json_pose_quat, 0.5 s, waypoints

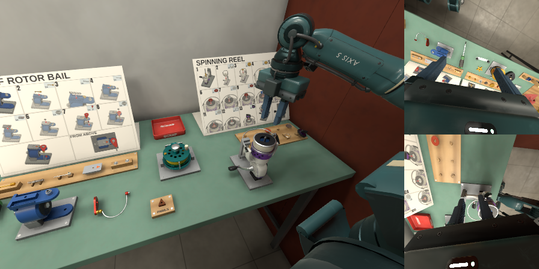R 371 -410 184, -1 0 -100, -99 -12 0, 31. L 379 365 354, 0 0 -100, 0 100 0, 110. Base. Head -29 38. Camera 105 -42 445, 69 -38 -62, -48 -88 0
{"right": {"position": [0.371, -0.410, 0.184], "rotation": [0.000, 0.748, -0.663, -0.003], "gripper": 0.031}, "left": {"position": [0.379, 0.365, 0.354], "rotation": [0.000, 0.000, 1.000, 0.000], "gripper": 0.110}, "base": [0.000, 0.000, 0.000], "head": [-0.504, 0.667]}

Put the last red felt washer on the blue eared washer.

{"right": {"position": [0.462, -0.535, 0.065], "rotation": [0.000, 0.749, -0.663, -0.001]}}
